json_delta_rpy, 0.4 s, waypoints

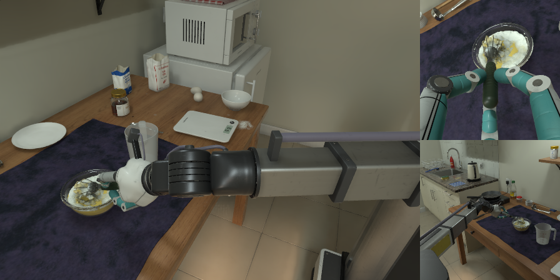R 342 -786 155, -13 -82 -56, -57 52 -64, 13, tips 0 -13 146, 13 7 146, -13 7 146. Camera 695 -427 598, -77 -31 -56, -40 92 5

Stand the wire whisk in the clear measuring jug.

{"arm": {"position": {"x": -0.1, "y": 0.2, "z": 44.8}, "rotation": {"roll": 0.9, "pitch": -0.1, "yaw": 0.0}, "grip": 0.00, "thumb": {"thumb_x": 0.0, "thumb_y": 10.7, "thumb_z": -5.3}, "index": {"index_x": -12.9, "index_y": -7.1, "index_z": -7.0}, "middle": {"middle_x": 13.8, "middle_y": -7.9, "middle_z": -7.7}}}
